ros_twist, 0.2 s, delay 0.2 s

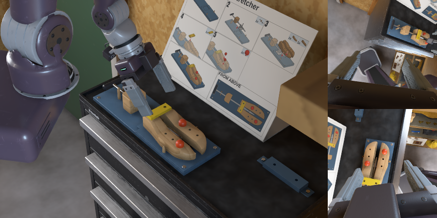R 209 -382 156, -18 -48 -86, -94 34 0, 94. L 336 13 324, 11 -42 -90, -54 -79 30, 94. Base. Camera -737 -585 917, 76 15 -63, 19 -98 -1

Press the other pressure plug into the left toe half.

finished: true
